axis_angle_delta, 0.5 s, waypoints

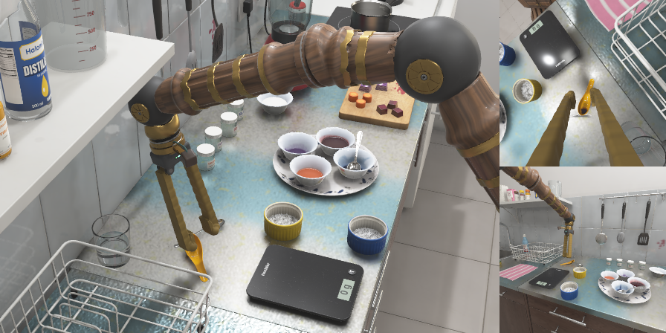R 738 517 946, -17 -20 -96, -31 94 -14, 40. Camera -357 951 1951, 73 -37 -58, -44 -90 2

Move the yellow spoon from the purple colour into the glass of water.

position: -2.3 0.8 -0.8; rotation: 0.32 0.03 -0.95 24.8
